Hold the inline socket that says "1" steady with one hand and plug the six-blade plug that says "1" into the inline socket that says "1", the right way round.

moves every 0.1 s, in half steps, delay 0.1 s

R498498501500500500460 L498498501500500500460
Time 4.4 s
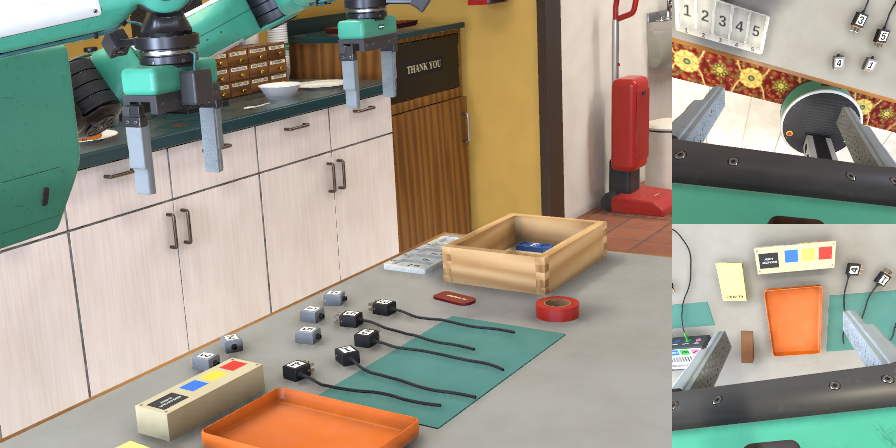C514 R451557541500600500552500586110e361517523 L509556675501600500449500414110e466515757

R501502502500502500460 L498500499500496500460
R504510507500504500460 L495502497499492498460
R513524517502506501461 L494506493501482496460
R524538527505510503500 L493510489500472494476
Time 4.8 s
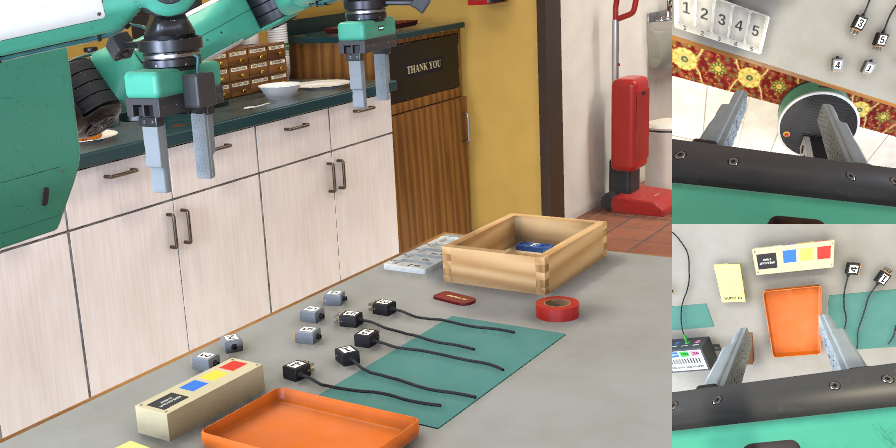C514 R453559542500600500553500585056e361517523 L509557674501600500452501412059e466515757

R534550534505514505500 L494514487500466494500
R539558539506518507500 L493518487502464493500
R540562543508518506500 L493518487502462493500
R540562543507518504500 L492516486500462494500e502490485
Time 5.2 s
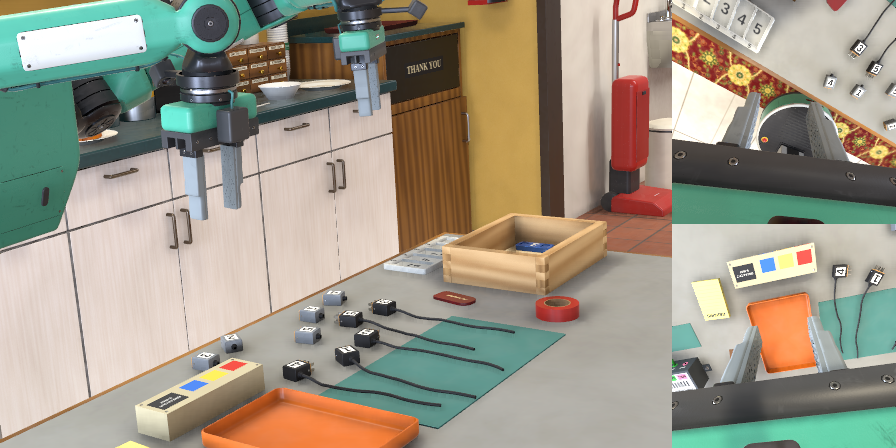C514 R460570549496600505562499578046e370522527 L508561672506600502476504403046e467515756

R540562543507520504500 L490514486500462494500
R542562543507520504500 L490514486500462494500
R540562543507518504500e552532534 L492516486500462494500
R542562543505518505500 L493518487502462493500
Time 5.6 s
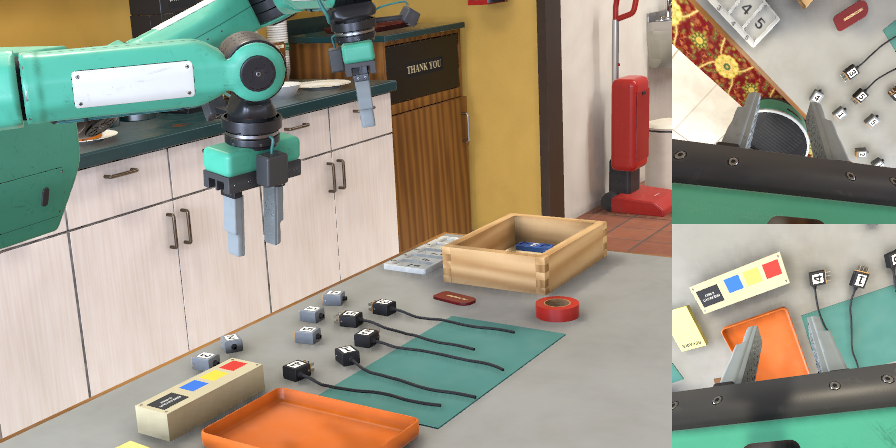C514 R470584558493599511573498568046e381529532 L507564669510599504505504400046e467513754

R542562543505518505500 L491516488502460491500
R540564543507518504500 L490516486500460492500
R540560541507518504500 L490516486500462494500
R542562543507520504500 L490516486502462493500e505488472
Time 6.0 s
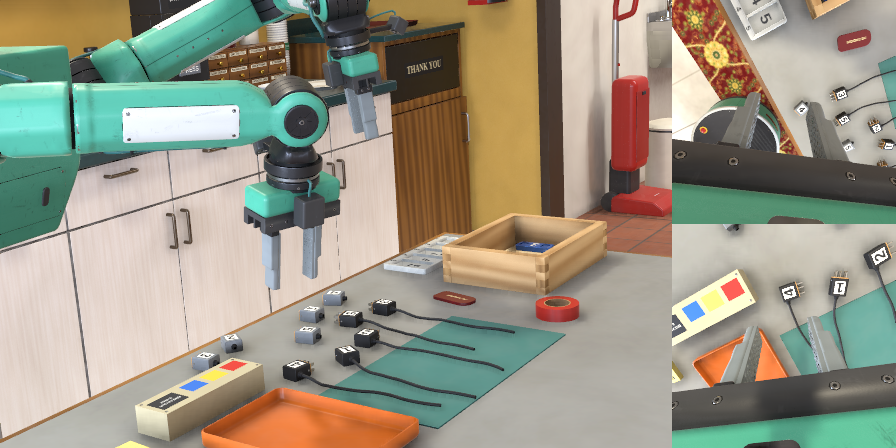C514 R479598567490598517581498558046e391536540 L506568666513599509534504406046e468512750

R542562543507520504500 L492516486502462493500
R540560541505518505500 L490514486500462494500
R539558539505516505500 L491516488500464494500
R535552538505516505500 L491514488500466492500
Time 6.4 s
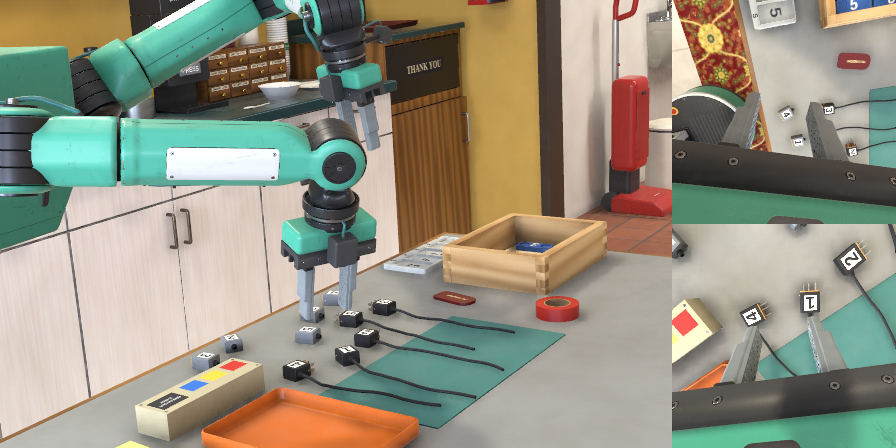C514 R489611576489597523589499546046e401546551 L505572663514598514559502419046e469510746

R526540528505512503500 L491510490500470494500
R515526517502508499500 L494506491501478496500
R506512509502504499500 L495502495501488498500
L495500497
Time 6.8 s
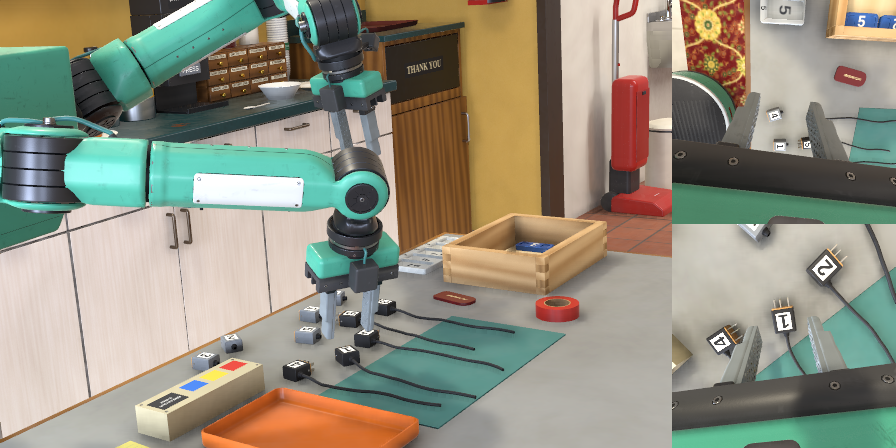C514 R495619582488596527592500539046e408554562 L504575661516597517574500432046e470509741

hold
hold
R496498499
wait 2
R493496498 L496496499
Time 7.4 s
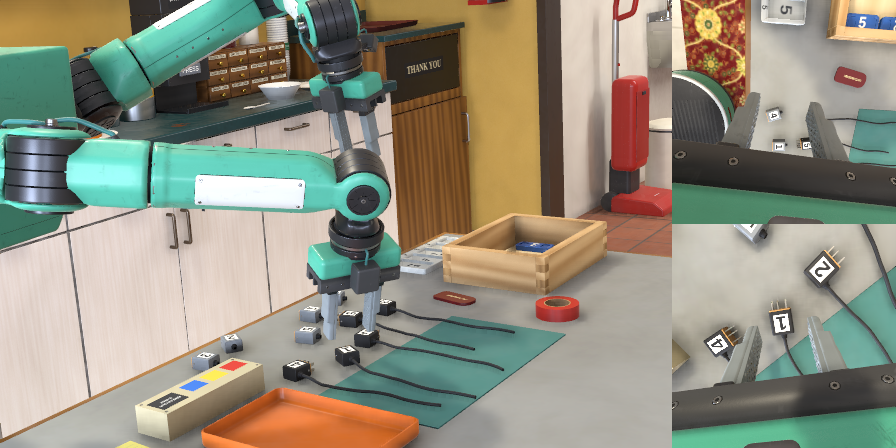C514 R495619582489596527592500539046e408555562 L504575661515597517574500432046e470509741

hold
L496496499
L496496499
R496498501
hold
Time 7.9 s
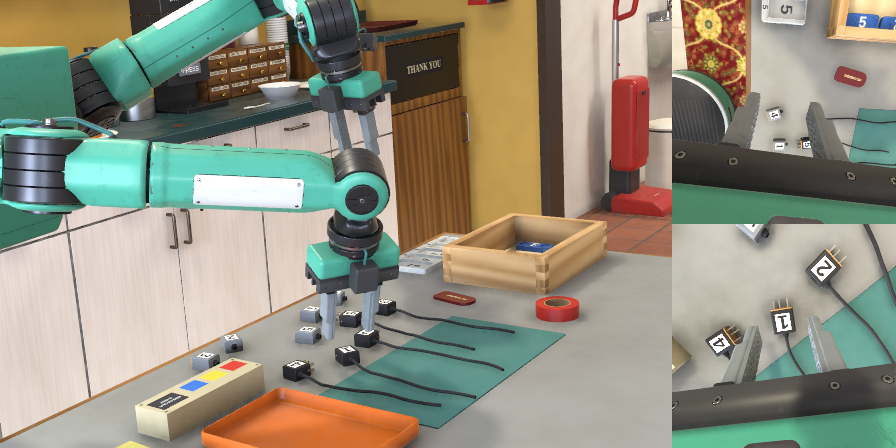C514 R494619582489596527592500539046e408554561 L503575661515597517574500432046e470509741

R496508499
R494520500500502500500
R494534500
R496542499
R496536499
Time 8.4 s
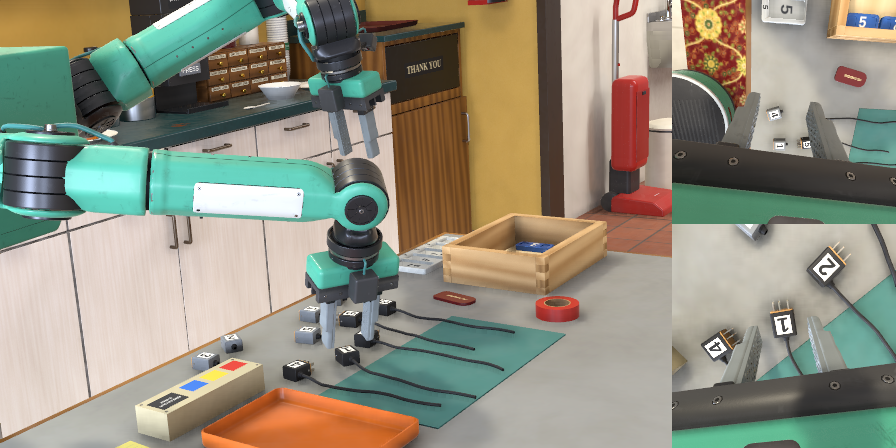C514 R494625582489595527592500538046e408558562 L503575661515597517574500432046e470509741

R496522499
R496508499
hold
R496498501499500498460
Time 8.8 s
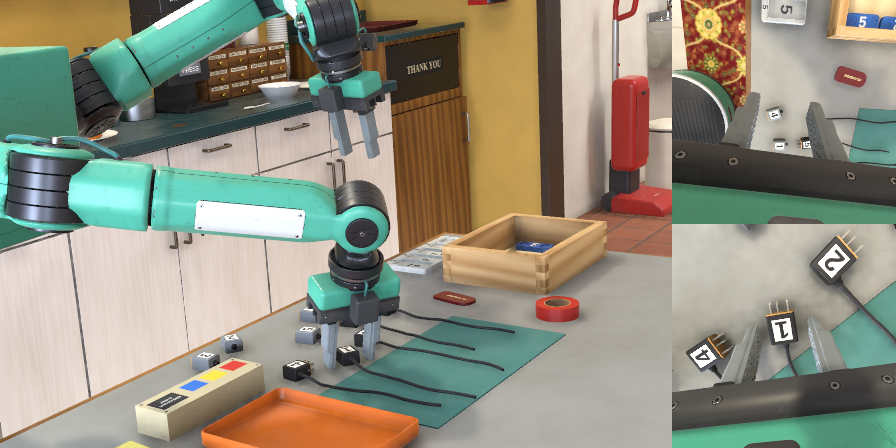C514 R494629582489595527592500538046e408560563 L503575661515597517574500432046e470509741

R496498501499500498460
R498498501500500500462
hold
R496496501
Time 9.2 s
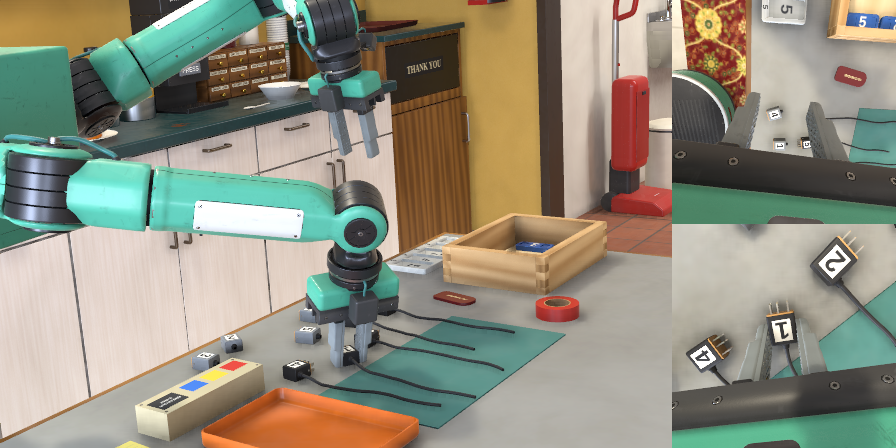C514 R494629582489596527592500538024e408560562 L503575661516597517574500432046e470509741

R496486499498500499500 L496502499500496500500
R495470497495500497500 L495508495502490499500
R497444497491500496500 L494520493504482499500e507496473
R497422497486500493500 L492530492506474498500
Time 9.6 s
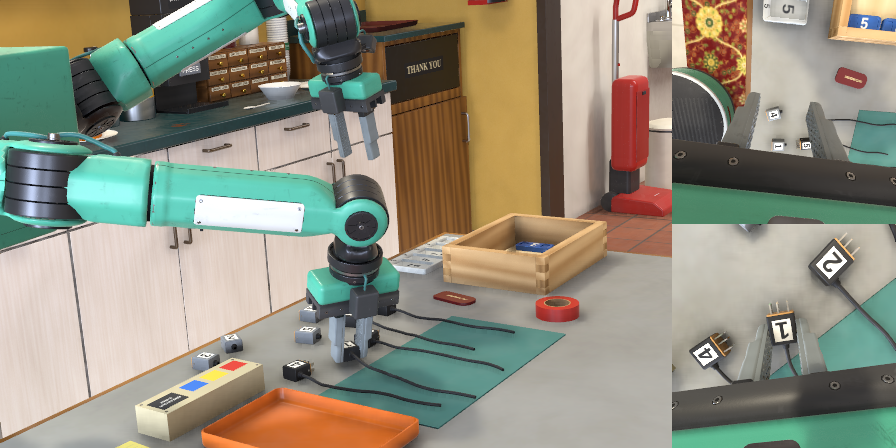C514 R494627582490596525592500538024e407558561 L503576661515597518576500435046e470509740

R499402496481500493500 L491536490506468498500
R498394494481500493500 L489540489506464498500
R498392494481500493500e492424502 L489540489506462498500
R495394495481502491500 L489540489507462496500
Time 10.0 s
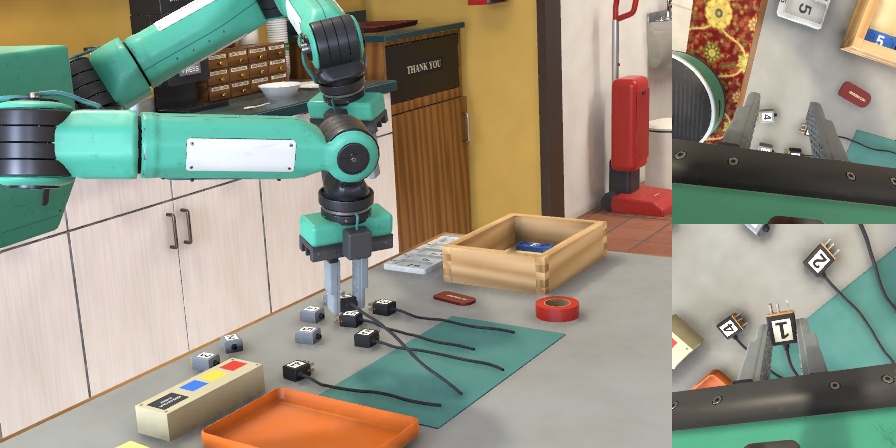C514 R495608581495599514593500538024e405544558 L502584659511596525588502453046e472509733

R488410503483508492500 L490540486507462496500e518530460
R480430510488516493500 L488542487506462498500e522540465
R470458520492524492500 L490544486506462498500e519538464
R462480529497530490500 L488542487508462498500e513524461
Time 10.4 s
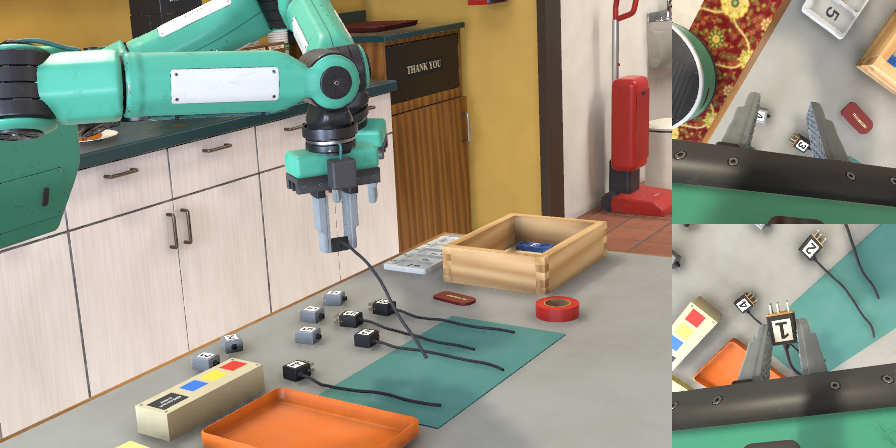C514 R492588582502600501595498530024e400527555 L500594656503595532599502484046e476516724

R455492533499534490500 L488540487508462498500
R453494533502536491500 L488538485506462498500
R453496533502536491500 L485536481506462498500
R453494533502538491500 L484534477506462498500
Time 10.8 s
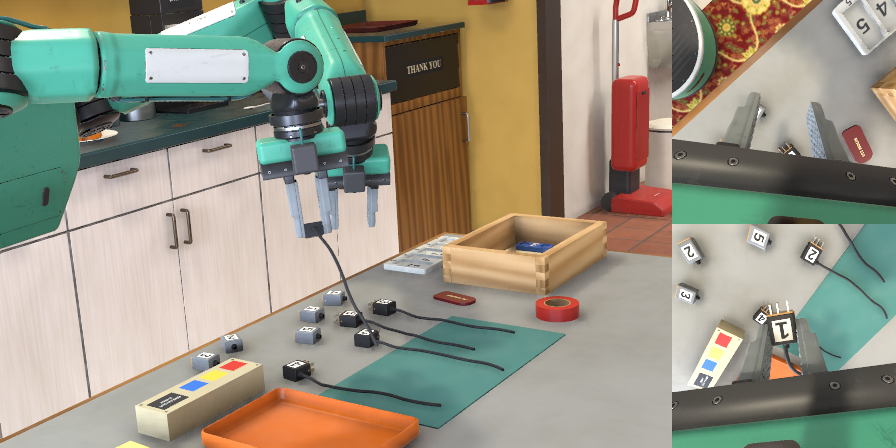C514 R485587588508600499599492509024e395522550 L498602653495593536600501509046e478519719

R453496533500538492500 L480528470506464500500
R453494533499536490500 L474522465505464503500
R453496535501536489500 L473518460505462503500
R455494533501536489500 L472518458505462503500
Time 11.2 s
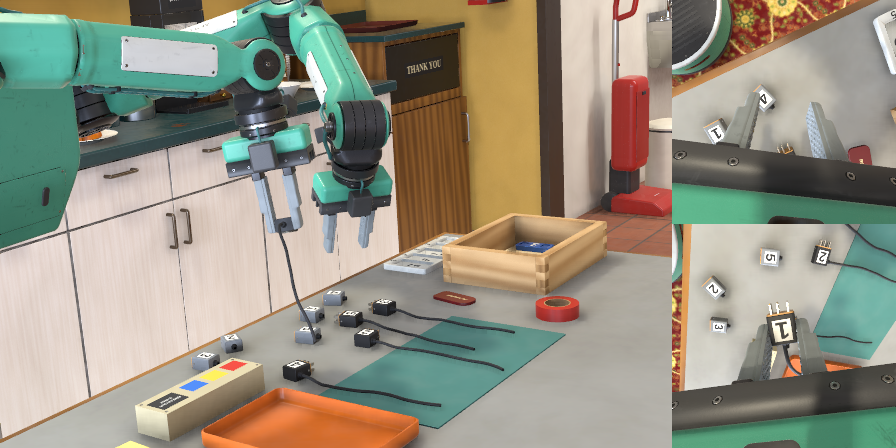C514 R474586596516599495596483479024e389514546 L494609647483591538592501539046e479525709

R453496533500538492500e487466507 L472518456505462503500
R453496533500538492500 L472520458505462505500
R453494535502536491500 L473518460505462505500e499520457
R453494533502536491500 L472518458505462503500
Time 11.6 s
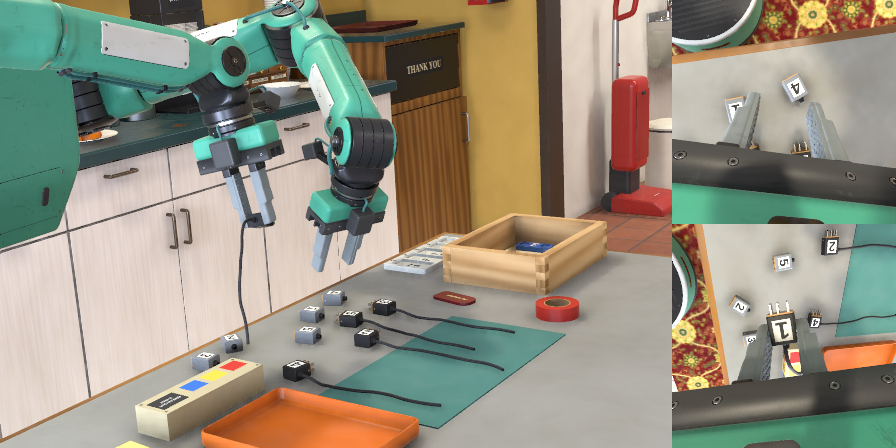C514 R465586603521597490585477453024e386507548 L488614637470589535577502564046e480529700

R456496528500534492500 L475516459505464503500
R460496527500532492500 L476516463505468503500
R471496522500524494500 L483512474502476501500
R481496513499514496500 L489506482502486501500
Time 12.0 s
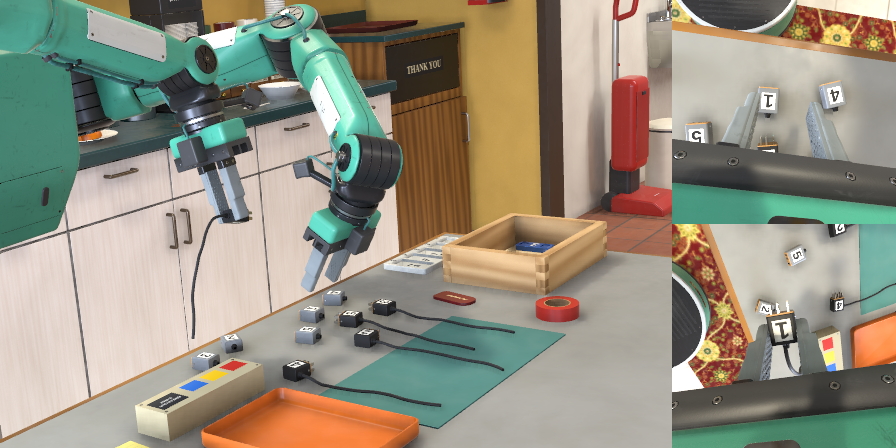C514 R457585609524596486572473436024e385502551 L484617630461587530561500579046e479532696

R489498507499506498500 L494502491500492500500
R494498502500502500500
R498498501 L498498501500500500500
hold
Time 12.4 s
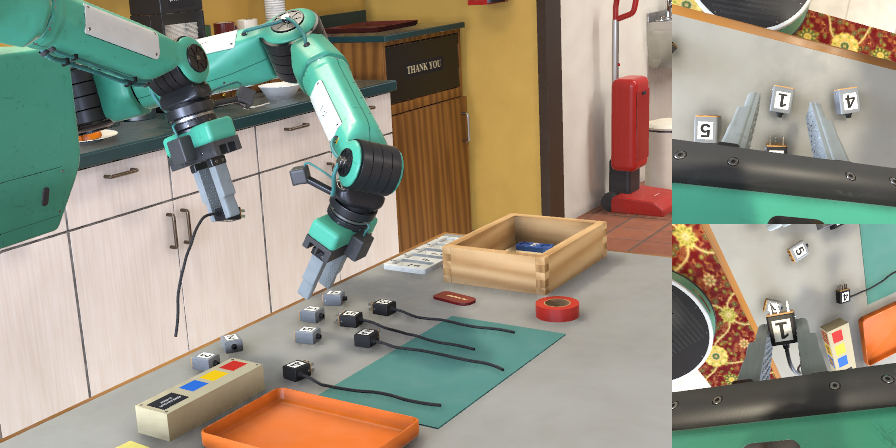C514 R455585610524596484567471431024e385500552 L483618627458587527555500584046e479533694

hold
hold
hold
hold
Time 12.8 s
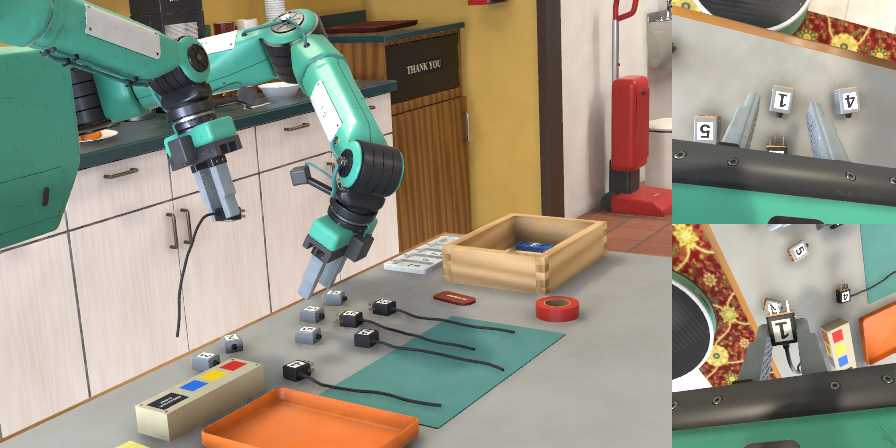C514 R455585611524596484567472431024e385500552 L483618627458587528555500583046e479533694

R498498501 L499496502
hold
hold
hold
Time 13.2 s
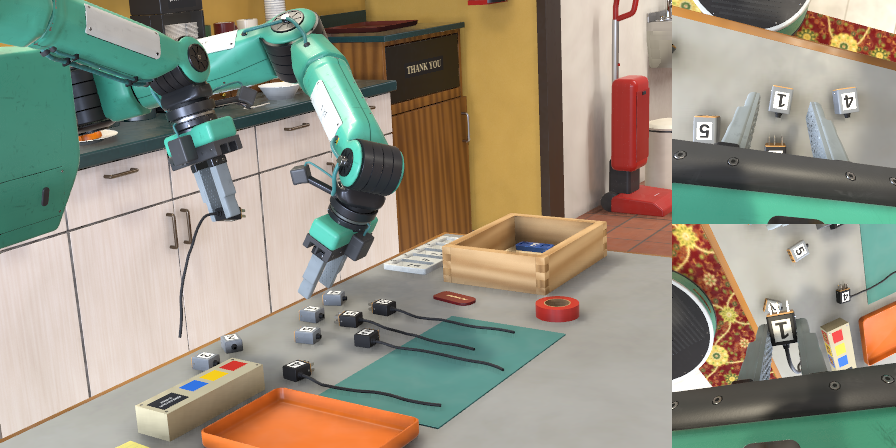C514 R455585611524596484567472431024e385500552 L483618628458587528555500583046e479533694

R498498501509534494500 L496510501
R498498501517570487500e501490510 L496524499
R498498501523592484500 L496538499
R498498501524600483500 L498542501
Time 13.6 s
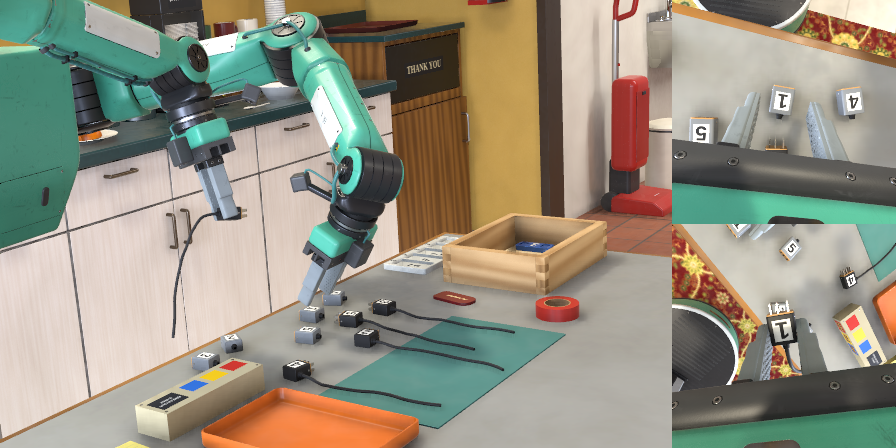C514 R455585611525596484539475411024e385499553 L482622627458586528555500583046e480535694

R496498501526604483500e497486513 L498536501
R498498499526604483500 L498522501499502498460
R496498501523588486500 L496510501499502498460
R497500503518564489500 L496500499500500500465
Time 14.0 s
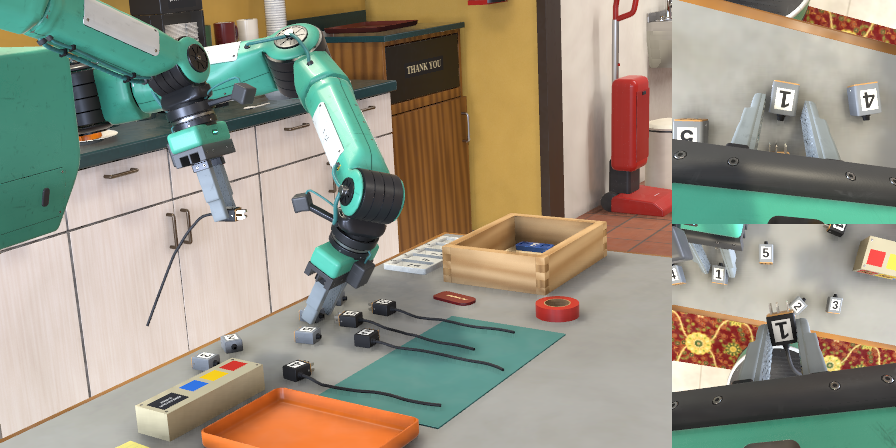C514 R455585611525596484459495409024e384495556 L482629628459587528556500583024e480539692

R498510507509534495500
R502522514502512499500
R503542528500502500500e532514527
R505558542
